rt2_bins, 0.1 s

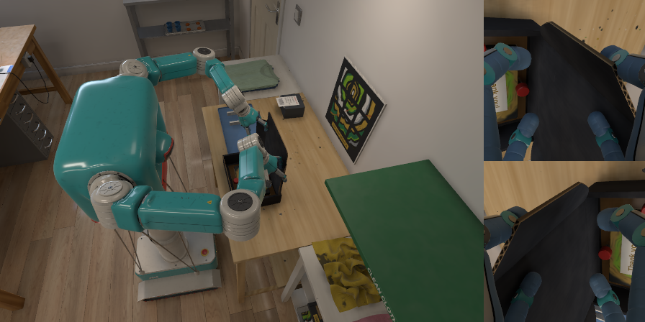R 518 -91 209, 46 2 -89, -58 76 -28, 73, tips 0 -44 123, 42 0 124, 0 42 124, -39 0 123. L 501 159 209, 47 2 -88, 47 84 27, 73, tips 0 44 123, 42 0 123, 0 -42 123, -39 0 123. Base. Camera 296 -665 1058, 10 61 -78, 99 -16 0

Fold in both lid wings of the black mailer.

0 126 132 128 135 129 119 117 128 129 128 128 128 128 128 128 128 128 128 128 127 124 128 124 127 138 116 128 127 128 128 128 128 128 128 128 128 128 129 128 128 128
